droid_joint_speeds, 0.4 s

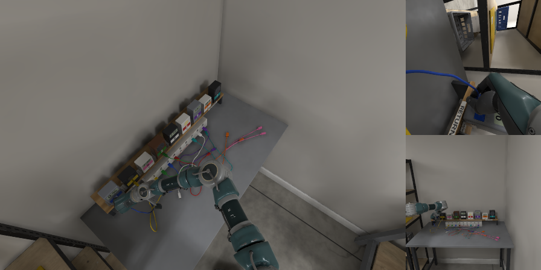R joints 72 64 -104 74 -31 7 60, 649 -403 121, 61 -34 -72, 49 87 1, 0, tips 22 44 123, 17 50 125, 6 44 63, -10 41 57, -22 42 51. Torso joints 812. Base. Camera 225 -186 1119, 7 -55 -83, -99 -13 0

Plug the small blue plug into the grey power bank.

[0.24, -0.05, -0.31, -0.05, -0.11, 0.00, 0.17, 1.00, 0.000, 0.000, 0.000, 0.000, 0.000, 0.000, 0.000, 0.000, 0.000, 0.001, 0.005, -0.001, 0.000, 0.000, 0.000, 0.000, -0.001, 0.000, 0.002]
